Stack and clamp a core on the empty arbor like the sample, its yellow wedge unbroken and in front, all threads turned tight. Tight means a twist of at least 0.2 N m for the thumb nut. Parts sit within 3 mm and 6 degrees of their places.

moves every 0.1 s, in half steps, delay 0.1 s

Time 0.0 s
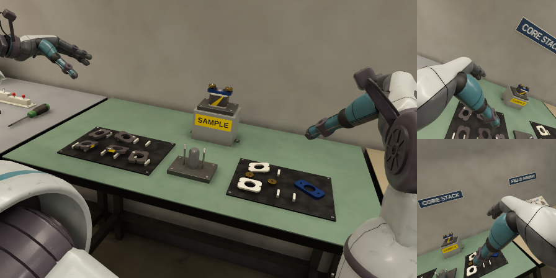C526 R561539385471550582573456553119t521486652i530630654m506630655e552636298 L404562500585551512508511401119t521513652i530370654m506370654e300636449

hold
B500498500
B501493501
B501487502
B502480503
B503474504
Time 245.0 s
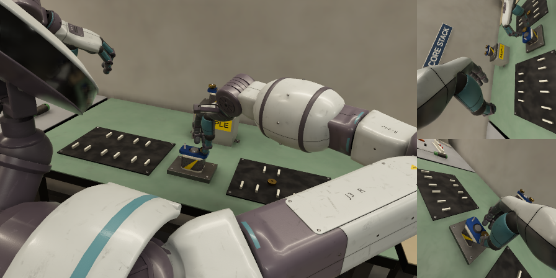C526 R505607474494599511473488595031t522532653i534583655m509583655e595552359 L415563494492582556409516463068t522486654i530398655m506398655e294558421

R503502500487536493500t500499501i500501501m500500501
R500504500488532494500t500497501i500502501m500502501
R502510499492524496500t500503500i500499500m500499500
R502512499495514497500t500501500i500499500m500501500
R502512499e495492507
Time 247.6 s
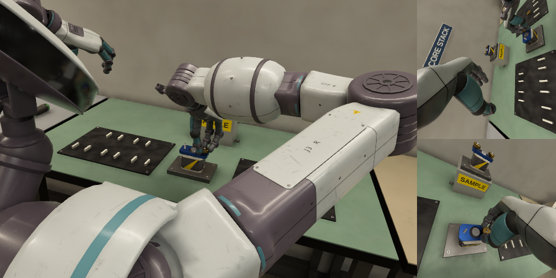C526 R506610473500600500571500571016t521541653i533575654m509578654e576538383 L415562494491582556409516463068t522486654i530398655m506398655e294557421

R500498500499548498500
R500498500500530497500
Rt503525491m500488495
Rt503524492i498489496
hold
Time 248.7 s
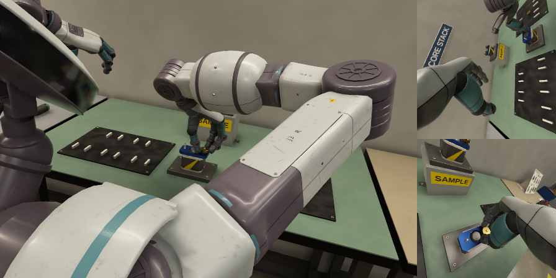C526 R506610473500600500590500544020t521538653i534577655m509579654e569537390 L415563494492582556409516463068t522486654i530398655m506398655e294558421

R500496497500424500500t500498500i500503500m500503500
R502498499498404501500t500497500i500503500m500504500e570524424
R502500499500400503500e571532419
R500502500500400503500t500498500m500501500
R500504500501406504500i500501500m500499500e555538428
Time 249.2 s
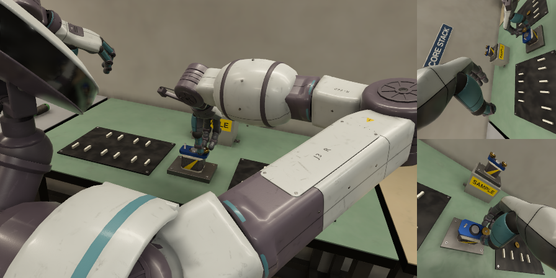C526 R506609473501600499538501592027t521535653i534581655m509583655e581540377 L415562494492582557409516463068t522486654i530398655m506398655e294558421

R503504500502438503500m500498500
R503500500
hold
R497500500500500503500
hold
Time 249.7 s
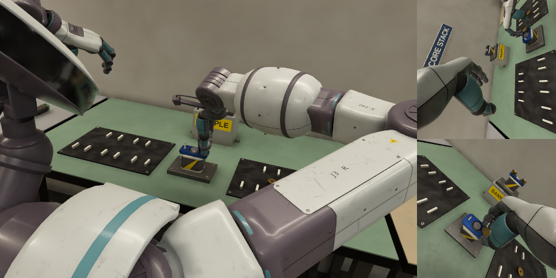C526 R506610473501600500503500600027t521535653i534582655m509582655e589545367 L415563494492582556409516463068t522486654i530398655m506398655e294558421

hold
R500502500t500501500i500498500m500499500
R500504500t500504500i500494500m500495500
hold
Rt500504500i500499500m500495500
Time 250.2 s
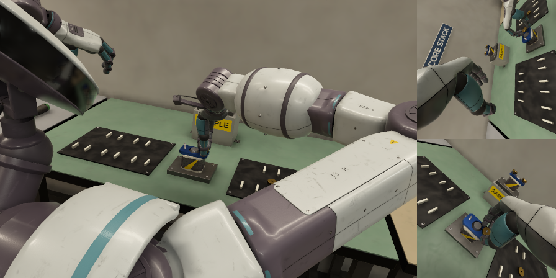C526 R506610473500600500503500600022t521537653i534579655m509579655e589546367 L415563494492582556409516463068t522486654i530398655m506398655e294558421

Rt501504499i500498499m500498499
Rt502514496i499493498m499493497
Rt503524492i498487496m499488495
R500500500500506500500t503527490i498486495m499486494
R500500500500526500500t502527490i498486495m499486494
R500500500499546498500
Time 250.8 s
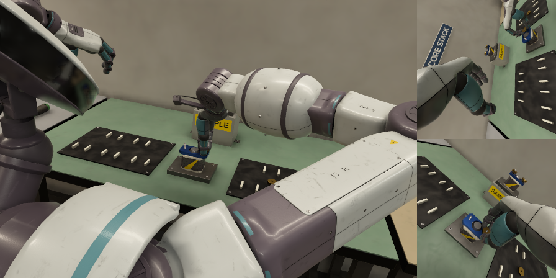C526 R506610473500600500505500600016t522540653i533575654m509577654e589546367 L415563494492582556409516463068t522486654i530398655m506398655e294558421

R498500501499560498500t501524492i498488496m499487495e468474543
R498498501500564497500t502525491
R498498501500566497500t502526491i498487496m500486494e457470552
R498500501502566499500
R498498501499564498500e451478554
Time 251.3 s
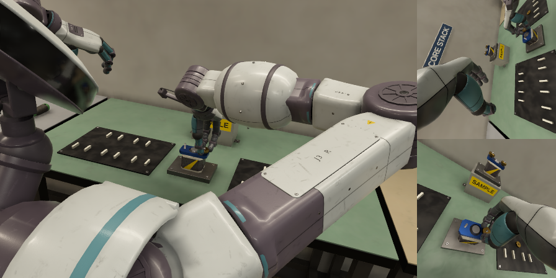C526 R506610473500600500553500585015t521540652i534574654m508577654e581541378 L415563494491582556409516463068t522486654i530398655m506398655e294558421

R499498498499560498500
R499498498499556498500t503525491i497489496m499486494
R499498498499548498500t503524492e460488539
R499498498499530498500
hold
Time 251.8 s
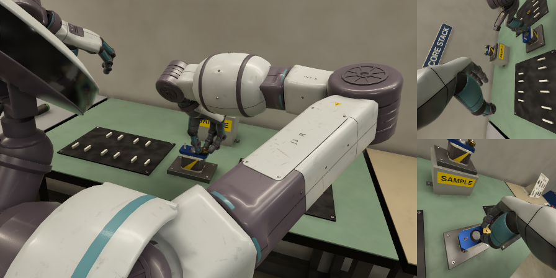C526 R506610473499600500588500547016t521540653i534574654m509577654e570537389 L415563494491582556409516463068t522486654i530398655m506398655e294558421

Rt502523492m499487494
hold
Rt502517495i498492497m499490496
Rt500506499i499497499m500497499
R500498497500498500500t500499500i500501500m501500500
Rm501500500
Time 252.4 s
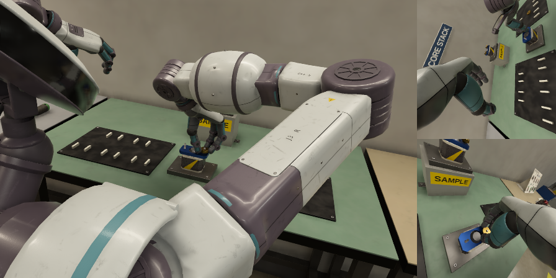C526 R506610473500600500590500543017t521540653i534575654m509578655e569537391 L415563494492582556409516463068t522486654i530398655m506398655e294558421

R500496497500492500500t500499500m500500499
R500496497498460501500i500500499m500501500
R502496499498422501500t500497500i500502500m499502500e557514440
R502498499498404501500t500497500i500503500m500503500
R500498497500400503500i500503500m500503500e569532420
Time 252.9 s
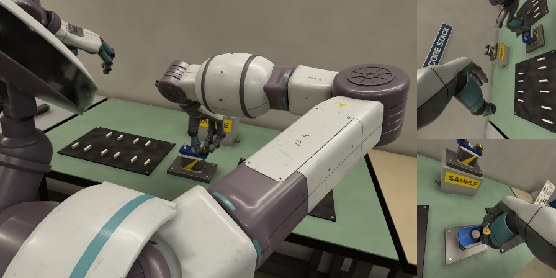C526 R506610473501600499575500567022t521537653i534578654m509580655e575538385 L415563494492582556409516463068t522486654i530398655m506398655e294558421

R502502499500400503500i500503500m500501500
R503504500500406503500t500499500e555536428
R503504500502438503500
hold
hold
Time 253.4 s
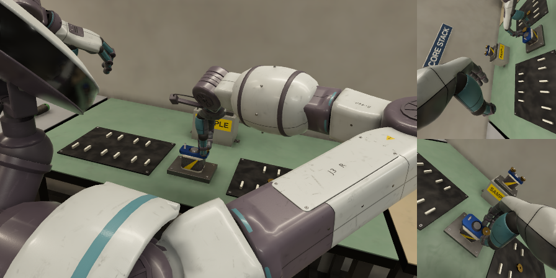C526 R506610473502600499505501600027t521535653i534581655m509582655e588545368 L415563494492582556409516463068t522486654i530398655m506398655e294558421

hold
hold
hold
Rt500503500i500497500m500496499
R503502500t500504500i500495500m500494499
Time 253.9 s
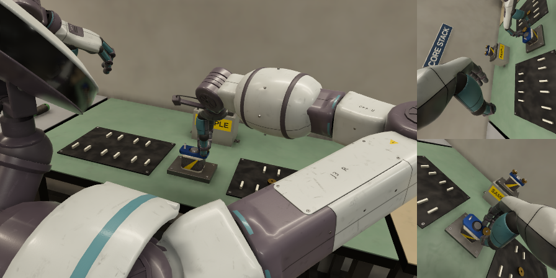C526 R506610473500600500503500600027t521535653i534582655m509582655e589546367 L415563494492582556409516463068t522486654i530398655m506398655e294558421

Rt500504500m500494500
Rt500504500i500495500m500495500
Rt500499500i500497500m500499500
Rt501510497i499495498m500496497
Rt502521493i498491496m499491495
R500500500500504500500t502525492i498490496m499489495
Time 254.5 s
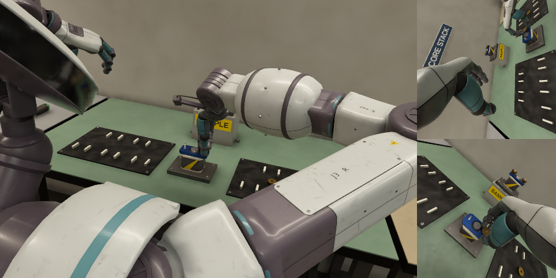C526 R506610473500600500503500600019t522537653i534576655m509577655e589546367 L415563494492582556409516463068t522486654i530398655m506398655e294558421

R500500500500524500500t502519495i498492498m499492497
R500498500500548500500m500492497e477476529
R498498501500560500500
R498500501499564498500t502519494i498490497m500490497
R498500501500566497500t503522492i498489496m499489495e453474557
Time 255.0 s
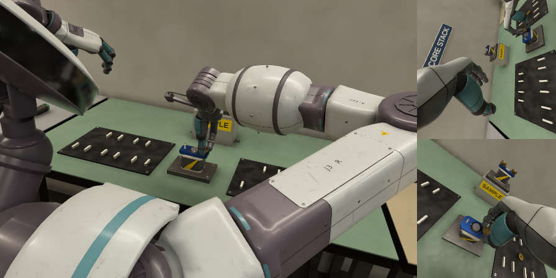C526 R506610473499600500531500595016t521540653i534576655m509577654e585543372 L415563494492582556409516463068t522486654i530398655m506398655e294558421

R498498501500566497500t503524491i498488496m499488495
R498498501500564497500t504525491m499487495e451480557
R500498500499562498500i498488496
R500498500499556498500e455484546
R500498500499548498500t504522492i498489496m500489495
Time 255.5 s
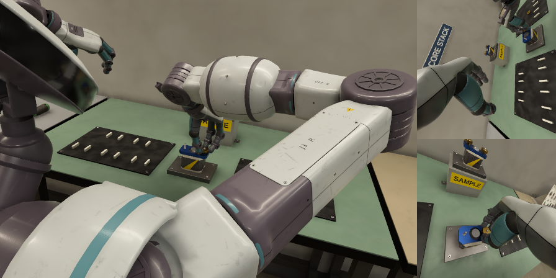C526 R506610473499600500578500562016t520540653i534575654m508576654e574539385 L415563494491582556409516463068t522486654i530398655m506398655e294557421

R499498498499528498500t503518494i498491497m500491496
R499498498499510498500t504520493m500490495
Rt504523492i498489496m500488495
Rt504524492i498488496
Rt503519494i498491497m499490496
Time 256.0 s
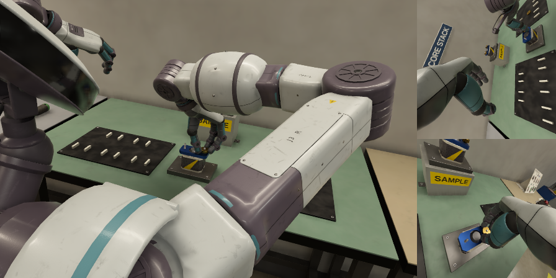C526 R506610473500600500590500543016t521540653i534576654m509577654e569538391 L415563494492582556409516463068t522486654i530398655m506398655e294558421

Rt501506498i499497499m499497499
Rt500499500i500501500m499500500
R502496499500498500500m500501500
R502496499500492500500t500499500i500501500
R500496500500460500500t500499500m501501500
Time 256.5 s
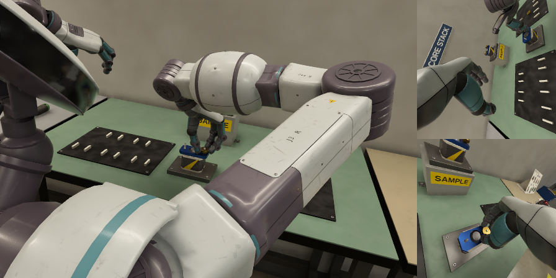C526 R506610473500600500590500544019t521538653i535577655m508578655e569537390 L415563494492582556409516463068t522486654i530398655m506398655e294558421

R500498500498424501500t500497500i499503500m500503500e554506439
R502498499498404501500m500503500
R502498499500400503500m500503499e571532419
R502502499500400503500m500501500
R502504499501406504500i500501500e555538428
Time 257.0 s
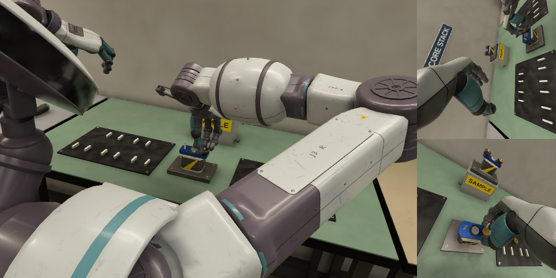C526 R506609473501600499546501589026t520535653i534580655m509582654e581541377 L415562494492582556409516463068t522486654i530398655m506398655e294558421

R502504499502440503500t501499500
R501500502502476503500
hold
R498500501
hold
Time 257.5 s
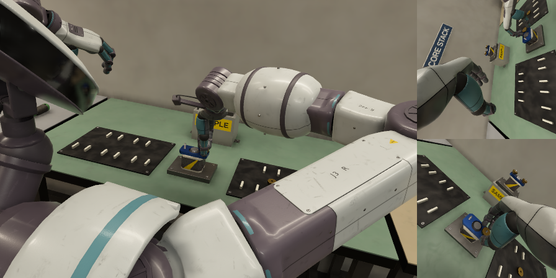C526 R506610473501600500503500600027t521534653i534581655m509582655e589546368 L415563494492582556409516463068t522486654i530398655m506398655e294558421

hold
R502502499t500502501i500497500m500497500
R502502499t500506500i500495500m500495500
Rt500504500i500495500m500495500
Rt500505500i500494500m500495500
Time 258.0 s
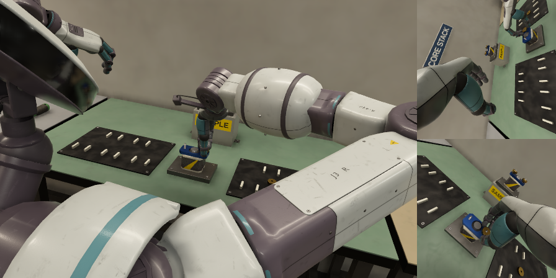C526 R506610473500600500503500600023t521536653i534579655m509579655e589546367 L415563494492582556409516463068t522486654i530398655m506398655e294558421

Rt500504499i499498499m500498499
Rt501515496i499493498m500493497
Rt503525491i498489496m500489495
R500500500500504500500t503527490i498487495m499487494
R500500500500526500500t503528490i498486495m499486494
R500500500500548500500
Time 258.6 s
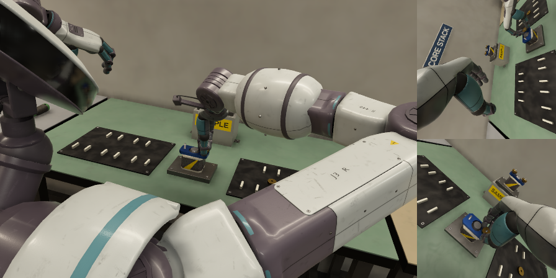C526 R506610473500600500504500600016t522540653i534576654m509577654e589546367 L415563494492582556409516463068t522486654i530398655m506398655e294558421

R498498501500560500500e468474540
R498498501500564497500
R498498501500566497500e454468554
R500498500500566497500t506526491i497489496
R500498500499564498500
